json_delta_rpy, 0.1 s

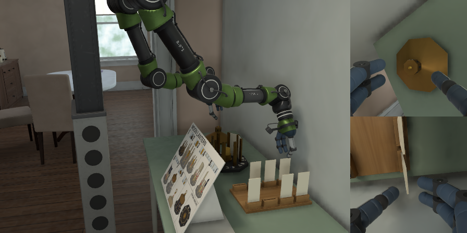R 642 -213 161, 13 10 -99, 8 99 11, 24, tips 0 -21 145, 12 20 146, -12 20 147. L 598 362 179, 48 13 -87, -60 -68 -43, 59, tips 0 39 145, 12 -38 146, -12 -38 146. Base. Camera -138 -1228 682, 28 92 -29, 95 -30 -2

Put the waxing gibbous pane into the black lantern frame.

{"right": {"position": {"x": 0.2, "y": 0.3, "z": -4.9}, "grip": 0.14, "thumb": {"thumb_x": 0.0, "thumb_y": 4.4, "thumb_z": 0.4}, "index": {"index_x": 0.0, "index_y": -4.1, "index_z": 0.1}, "middle": {"middle_x": 0.0, "middle_y": -5.1, "middle_z": 0.1}}}
